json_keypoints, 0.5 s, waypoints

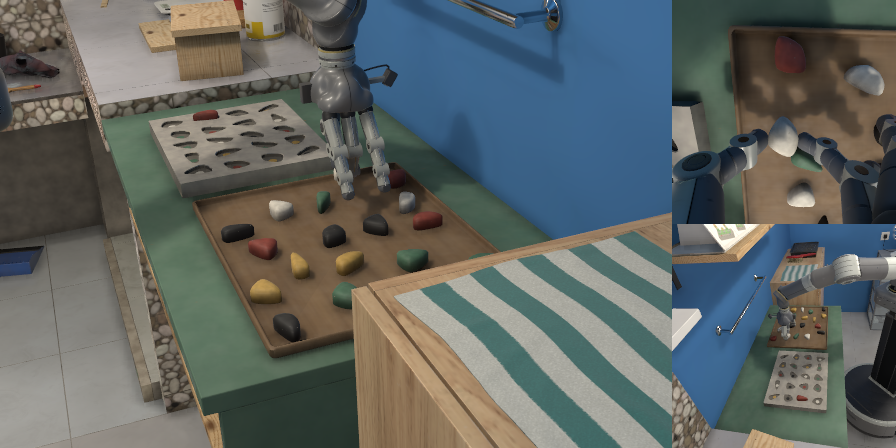R 570 -363 60, 1 0 -100, -69 -73 0, 32, tips 0 -30 176, 30 109 169, 0 25 178, -30 107 171. Base. Camera -622 -1006 628, 78 44 -45, 46 -88 -5
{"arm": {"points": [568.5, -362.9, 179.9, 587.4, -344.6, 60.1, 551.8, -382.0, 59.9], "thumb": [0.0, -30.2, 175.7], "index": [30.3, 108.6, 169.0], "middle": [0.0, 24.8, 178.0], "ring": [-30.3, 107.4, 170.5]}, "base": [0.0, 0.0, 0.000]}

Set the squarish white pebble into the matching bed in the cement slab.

{"arm": {"points": [596.1, -269.7, 213.2, 608.5, -255.7, 93.3, 583.7, -283.3, 93.2], "thumb": [0.0, -22.3, 173.7], "index": [30.3, 97.4, 174.9], "middle": [0.0, 12.9, 174.5], "ring": [-30.3, 102.5, 173.3]}}
